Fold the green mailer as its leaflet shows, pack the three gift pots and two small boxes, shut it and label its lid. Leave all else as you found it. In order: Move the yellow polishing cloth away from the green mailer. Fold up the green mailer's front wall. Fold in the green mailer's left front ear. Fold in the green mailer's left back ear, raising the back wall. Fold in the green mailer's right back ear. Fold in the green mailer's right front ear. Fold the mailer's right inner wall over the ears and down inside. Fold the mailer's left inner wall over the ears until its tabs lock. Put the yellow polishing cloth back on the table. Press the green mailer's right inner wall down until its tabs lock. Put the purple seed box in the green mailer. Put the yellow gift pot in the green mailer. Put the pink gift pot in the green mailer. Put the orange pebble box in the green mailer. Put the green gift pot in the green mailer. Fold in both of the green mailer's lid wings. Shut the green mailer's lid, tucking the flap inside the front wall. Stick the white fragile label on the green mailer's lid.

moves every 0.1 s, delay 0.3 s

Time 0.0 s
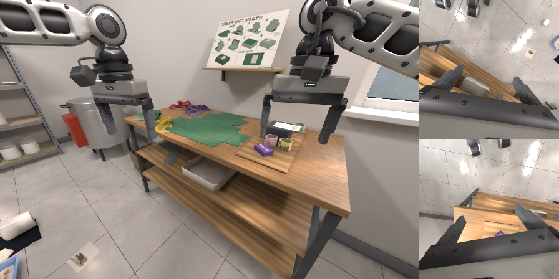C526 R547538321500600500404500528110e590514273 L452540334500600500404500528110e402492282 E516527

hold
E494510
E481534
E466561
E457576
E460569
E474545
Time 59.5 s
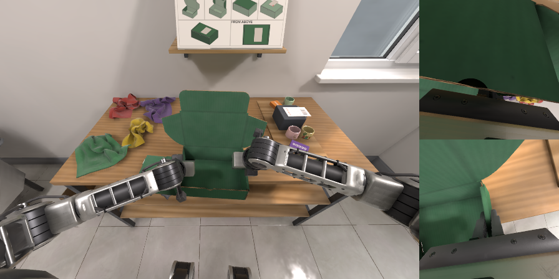C546 R533620325502591541600500495010e598572272 L475625332501576565400500501002e408586269 E504547

R502502499500501500500
R500503498500502500505
R500508498499502500504
R500514499
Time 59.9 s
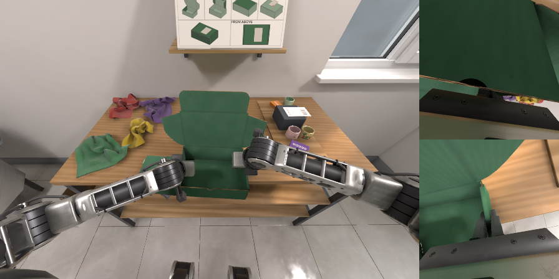C546 R533620325502591541600500495009e597572272 L475625332501576565400500501002e408586269 E504547

R501517500
R501517500
R501516499
R501514500
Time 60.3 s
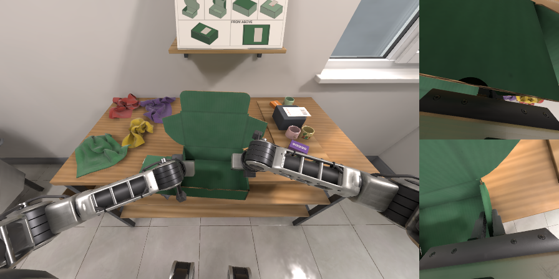C546 R533624325503591541600500492014e596573271 L475625332501576565400500501002e408586269 E504547

R501510500
hold
hold
R501508502
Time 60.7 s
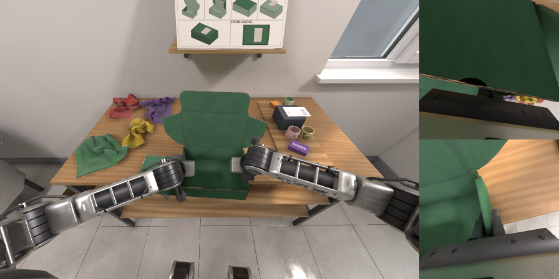C546 R533628325503591540600500493014e596574271 L475625332501575566400500501002e408587269 E504547

R501508502502500500493
R502508502502500500493
R500508502502499500495
R500508502502499500495
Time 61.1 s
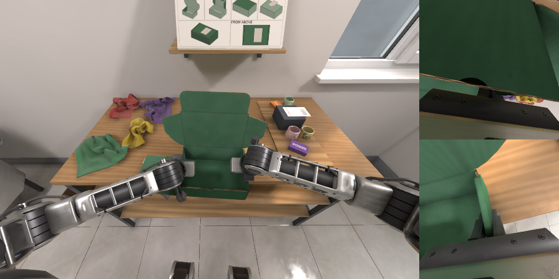C546 R533628324503592539600500493014e596574271 L475625332501575566400500501002e408587269 E504547

R499508502502499500495
hold
R499508502502499500514
hold
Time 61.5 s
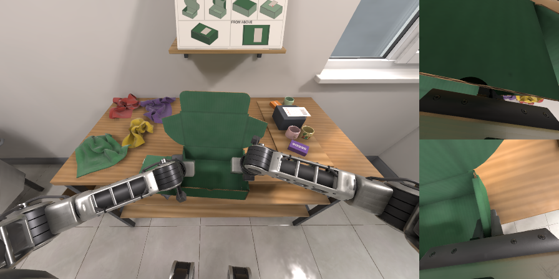C546 R533628325503592539600500492009e596574271 L475625332500575566400500501002e408587269 E504547

R500507502502500500488
hold
hold
R501508502502500499497
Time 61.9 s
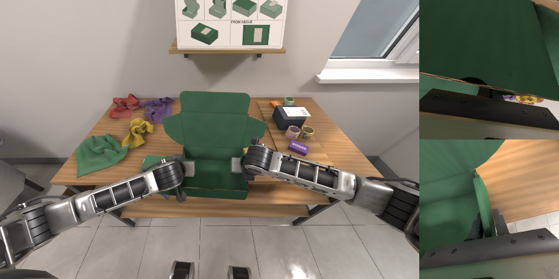C546 R533628324502592539600501493012e596574271 L475625332500575566400500501002e408587269 E504547

R501510502
hold
R500510502502500500500
hold
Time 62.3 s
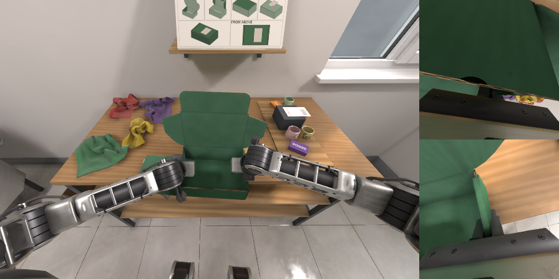C546 R533628325503592539600500492010e596574271 L475625332500575566400500501002e408587269 E504547

hold
R500507502502500500504
R500505502
R500502502
R500499502
hold
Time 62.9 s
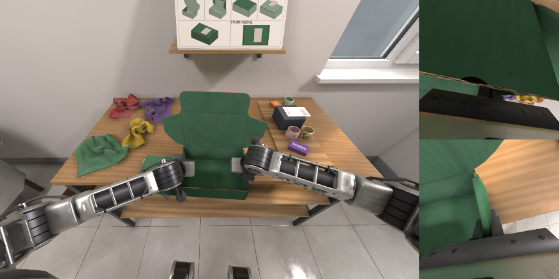C546 R533628324503592539600500492014e596574271 L475625332500575566400500501002e408587269 E504547

hold
R501503501
R501506501
hold
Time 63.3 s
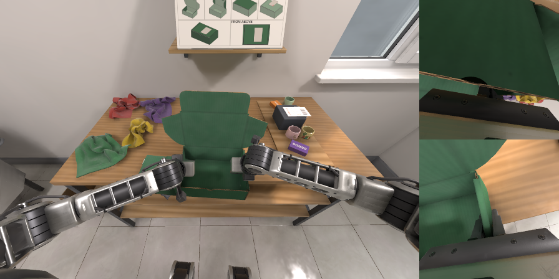C546 R533628324502592539600500493014e596574271 L475625332500576565400500501002e408586269 E504547

R501506501501500499486
hold
hold
hold
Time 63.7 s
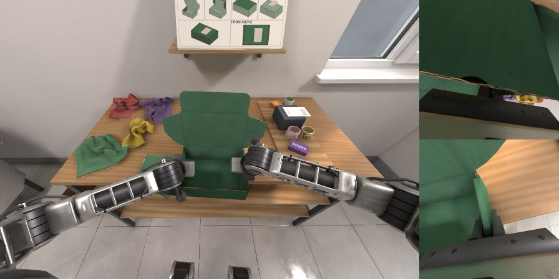C546 R533628325503592540600500492009e596574271 L475625332500575566400500501002e408587269 E504547

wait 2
R500505502501500500515
hold
R500505502502500500494
R500508501
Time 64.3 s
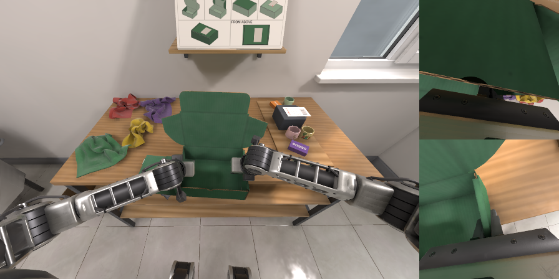C546 R533628325503592539600500493017e596574271 L475625332500576565400500501002e408587269 E504547

R500511501
R501511501501501499497
hold
hold
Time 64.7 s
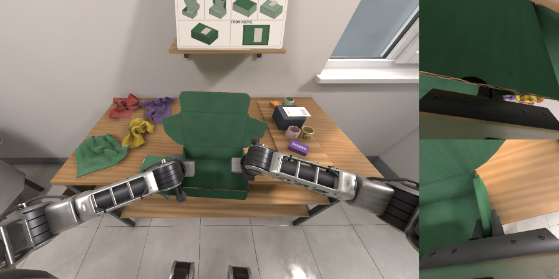C546 R533628325502592540600501493012e596574271 L475625332500575566400500501002e408587269 E504547

R500510502502500500500
R500508502 L499508500500500500518
R500506502
R500504502502500500496 L503501502499502499500
L511487504497506499500
